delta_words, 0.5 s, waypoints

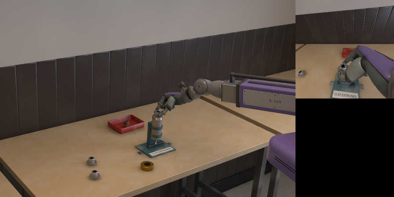R 89 809 1870, -60 75 -29, -44 0 90, 4, tips 15 29 122, 16 64 123, 7 32 70, -8 28 64, -17 31 57. Base. Camera 986, 2 37 93, 100 -5 0

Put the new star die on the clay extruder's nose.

R right 8 up 16 away 3 open 9t500493500i499509501m500501503r499500503l500500501 B500501500
